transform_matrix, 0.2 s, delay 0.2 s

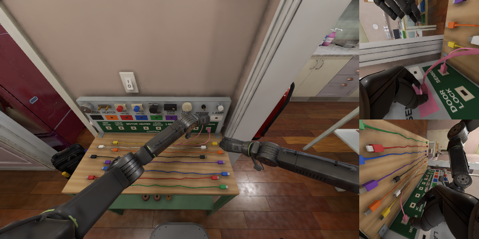R 482 -237 936, 77 -1 -64, 1 100 0, 16, tips 13 20 104, 13 59 105, 6 37 62, -8 34 56, -18 33 50. L 631 -134 962, 80 -3 -60, 1 100 -4, 6, tips 15 -26 104, 13 -52 105, 6 -38 53, -9 -36 47, -18 -35 43. Base. Head 0 45. Camera 131 -2 1463, 71 0 -71, 0 -100 0
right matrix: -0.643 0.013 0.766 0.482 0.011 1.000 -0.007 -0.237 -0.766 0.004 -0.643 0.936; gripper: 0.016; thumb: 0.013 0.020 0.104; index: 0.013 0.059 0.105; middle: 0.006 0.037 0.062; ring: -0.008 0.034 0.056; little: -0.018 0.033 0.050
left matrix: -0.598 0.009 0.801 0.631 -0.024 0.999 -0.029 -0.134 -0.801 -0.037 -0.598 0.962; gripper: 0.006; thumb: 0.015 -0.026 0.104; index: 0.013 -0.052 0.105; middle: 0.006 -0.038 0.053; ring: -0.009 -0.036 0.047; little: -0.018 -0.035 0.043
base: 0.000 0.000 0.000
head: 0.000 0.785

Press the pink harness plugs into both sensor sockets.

right matrix: -0.645 0.013 0.764 0.483 0.011 1.000 -0.008 -0.237 -0.764 0.004 -0.645 0.935; thumb: 0.012 0.019 0.105; index: 0.012 0.059 0.105; middle: 0.006 0.036 0.062; ring: -0.008 0.034 0.055
left matrix: -0.614 0.007 0.790 0.622 -0.018 1.000 -0.022 -0.133 -0.789 -0.028 -0.613 0.960; gripper: 0.010; thumb: 0.015 -0.023 0.104; index: 0.013 -0.055 0.105
head: 0.002 0.787
